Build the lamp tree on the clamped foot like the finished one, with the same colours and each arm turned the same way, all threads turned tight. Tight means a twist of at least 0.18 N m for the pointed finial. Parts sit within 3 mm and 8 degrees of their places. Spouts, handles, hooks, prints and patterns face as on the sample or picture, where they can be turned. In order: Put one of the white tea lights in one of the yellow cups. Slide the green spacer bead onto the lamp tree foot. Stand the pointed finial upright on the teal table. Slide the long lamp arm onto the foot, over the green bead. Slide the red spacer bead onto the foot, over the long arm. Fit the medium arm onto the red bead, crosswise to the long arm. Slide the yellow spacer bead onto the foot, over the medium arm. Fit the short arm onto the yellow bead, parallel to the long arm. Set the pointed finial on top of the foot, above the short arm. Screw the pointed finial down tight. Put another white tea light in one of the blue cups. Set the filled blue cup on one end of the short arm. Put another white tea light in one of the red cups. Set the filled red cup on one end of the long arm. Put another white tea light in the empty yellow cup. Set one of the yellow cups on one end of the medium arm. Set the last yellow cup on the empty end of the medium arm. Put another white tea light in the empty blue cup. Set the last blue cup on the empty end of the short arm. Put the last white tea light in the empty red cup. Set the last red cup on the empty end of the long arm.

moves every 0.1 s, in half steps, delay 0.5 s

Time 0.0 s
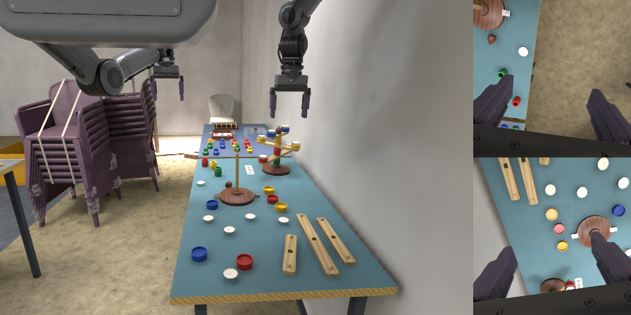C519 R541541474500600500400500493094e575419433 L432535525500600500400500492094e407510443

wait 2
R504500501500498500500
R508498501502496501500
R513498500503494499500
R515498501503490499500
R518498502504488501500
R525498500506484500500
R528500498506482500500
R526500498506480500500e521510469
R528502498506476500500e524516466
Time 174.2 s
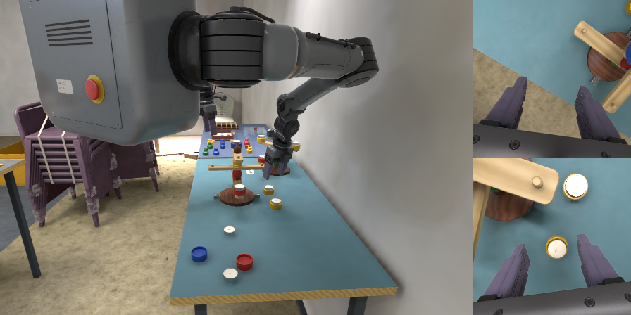C519 R536606496486597521584500555062e567501421 L471574547511599505544500410062e398480519

R503506499
hold
hold
R496516505
R493532508
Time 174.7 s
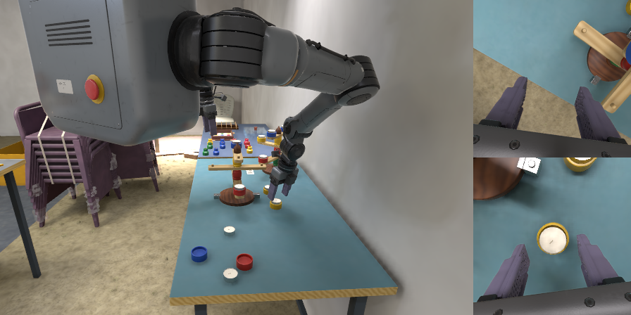C519 R540623490485597521583500556062e567510418 L471574547511599505544500410062e398480519

R491540508502500501500
R495536509502500501469
R498526506
R499512504
hold
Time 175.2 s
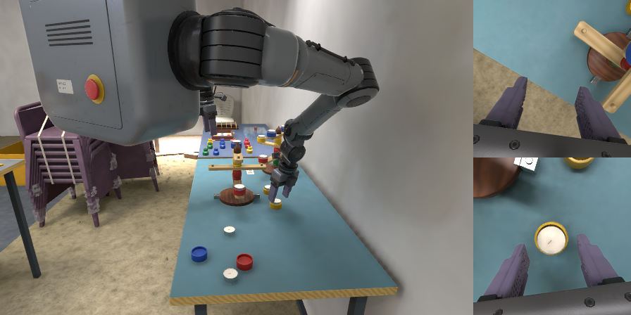C519 R540625490486597521583500556062e567511419 L471574547511599505544500410062e398480519

hold
hold
hold
R501484496
R504464493
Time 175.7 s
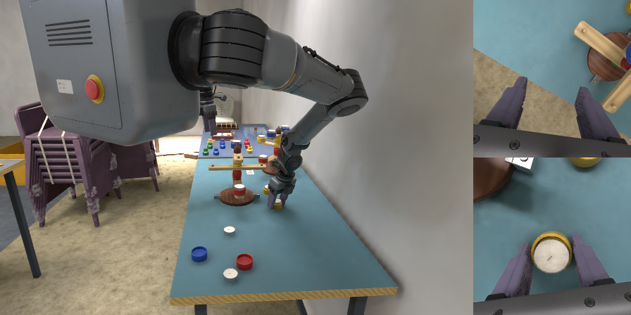C519 R539633492485596522583500556047e563517421 L471574547511599505544500410062e398480519

R502438501
R498418508e516444495
R491406516
R488404519
R484402522
R483406526
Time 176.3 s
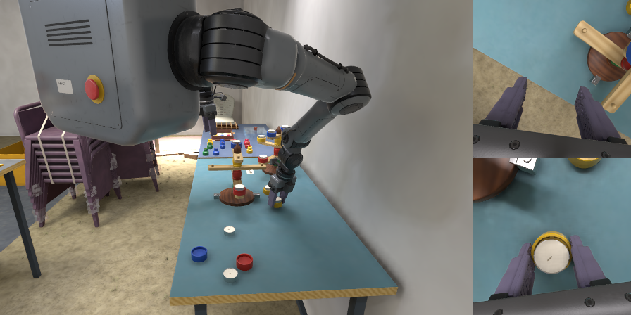C519 R539629491485596522583500556046e565514420 L471574547511599505544500410062e398480519

R477416539
R470434547
R471462543
R476488534
R488500519
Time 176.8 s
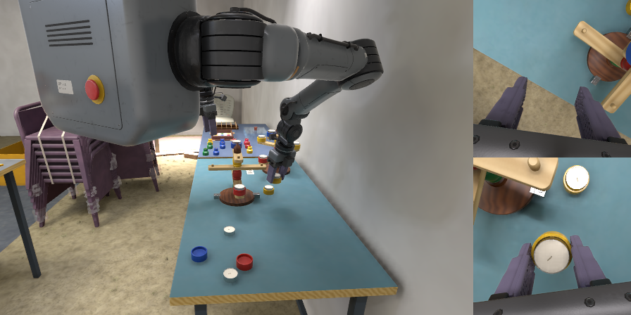C519 R536603495485596522583500556046e568499419 L471574547511599505544500410062e398480519

hold
hold
hold
R492506510
R484512522
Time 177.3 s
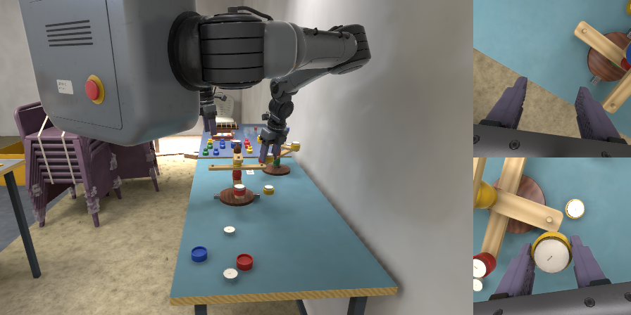C519 R530589506485597522583500556046e563492426 L471574547511599505544500410062e398480519

R480516529
R483520528
R489520515
R496516505
R500512500
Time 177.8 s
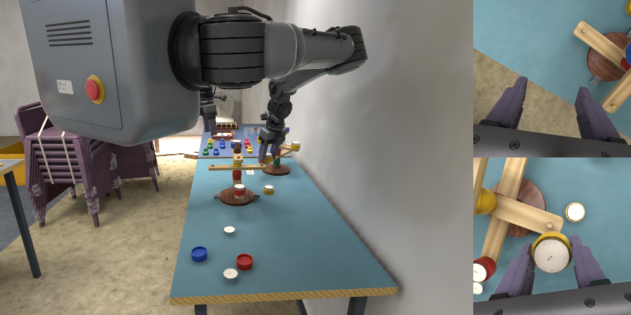C519 R529590507485596522583500556046e561493428 L471574547511599505544500410062e398480519

R500510500
R500512500
R500514500
R501516498
R501516498
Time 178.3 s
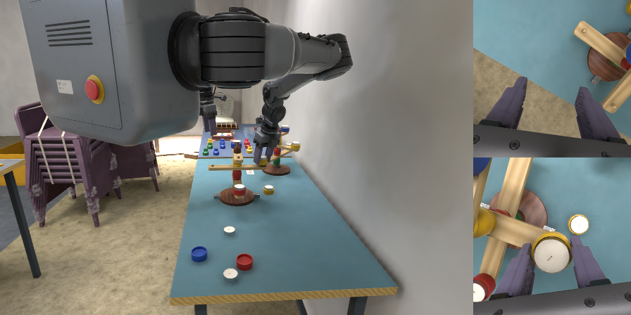C519 R525594513485597522583500556046e556496433 L471574547511599505544500410062e398480519

R501514498
hold
hold
R501506498
R501500498
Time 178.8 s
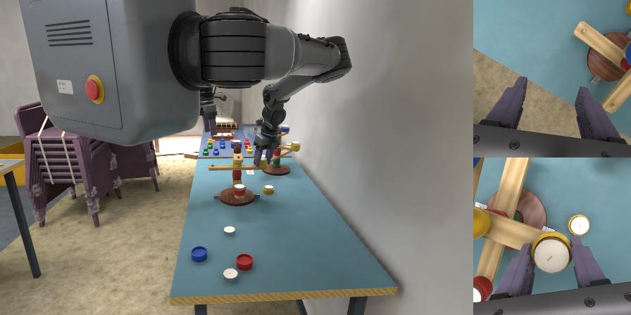C519 R525597513485596522583500556046e556498433 L471574547511599505544500410062e398480519

R501498498
hold
hold
R500498500500500500516
hold
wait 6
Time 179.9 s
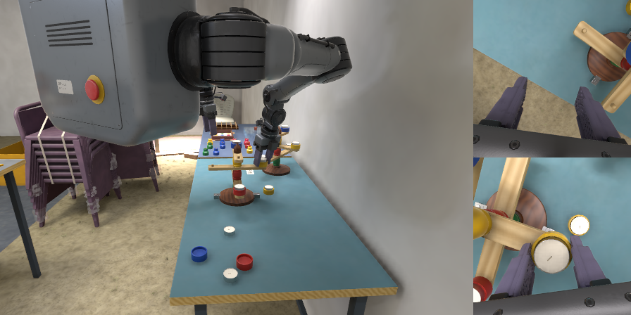C519 R525597513485596522583500556046e556498433 L471574547511599505544500410062e398480519

R509494486
R519490473
R531488462500498500500
R541492459502496501500
R560504463505494504500e540494448
R576522472508490507500e537502451
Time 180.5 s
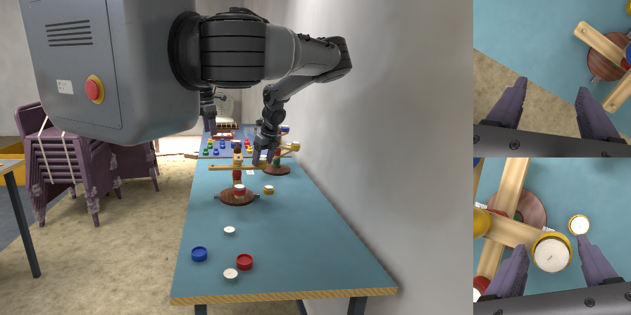C519 R525596513485596522583500556062e556498433 L471574547511599505544500410062e398480519

R572544492511484510500e524526466
R552560515513482511500
R515570537513484511500
R485572554513484511500
R468570561511484510500
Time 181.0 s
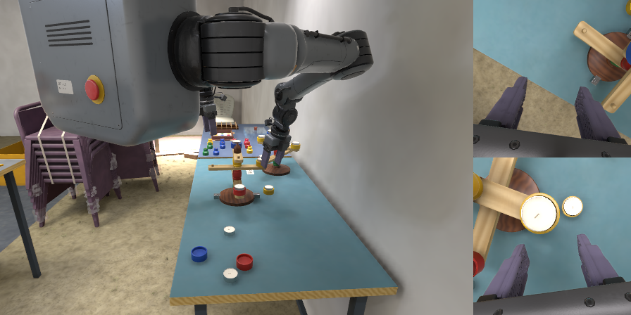C519 R535595504484596524581500558062e566495423 L471574547511599505544500410062e398480519

R464562560510488509500
R470548547506492506500
R480532529505494504500
R491514516
hold
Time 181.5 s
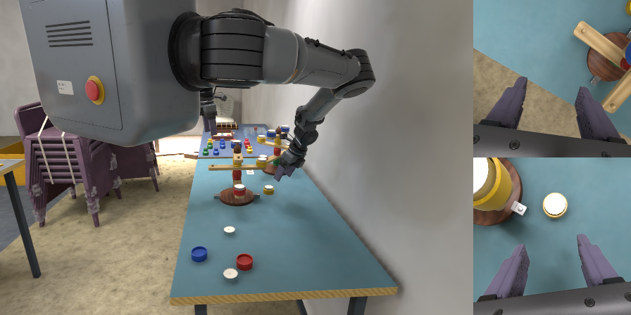C519 R545611509470590531571500570062e564508423 L471574547511599505544500410062e398480519

hold
hold
R494516506
R486534512
R481542515
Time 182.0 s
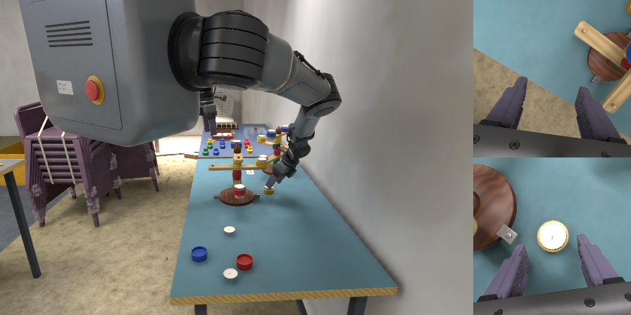C519 R539622520462587533565500576062e552520433 L471574547511599505544500410062e398480519

R485538514500500500468
R491526510
R494512504
hold
hold
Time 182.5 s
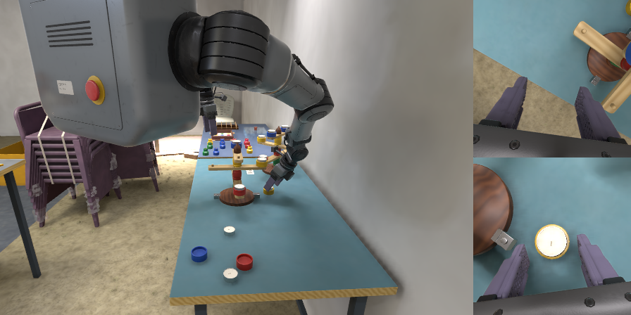C519 R537627522462587533565500576062e548523435 L471574547511599505544500410062e398480519

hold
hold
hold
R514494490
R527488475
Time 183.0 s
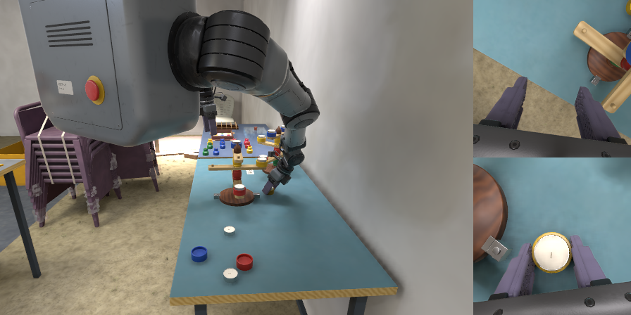C519 R535632524462587533565500576046e540529437 L471574547511599505544500410062e398480519

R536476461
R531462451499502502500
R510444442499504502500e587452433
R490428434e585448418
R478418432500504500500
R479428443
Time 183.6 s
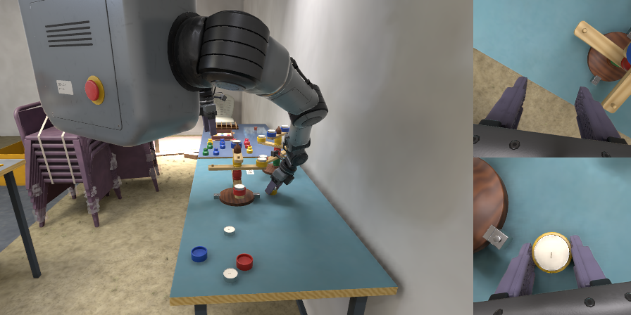C519 R538630520463587533565499576046e545526435 L471574547511599505544500410062e398480519

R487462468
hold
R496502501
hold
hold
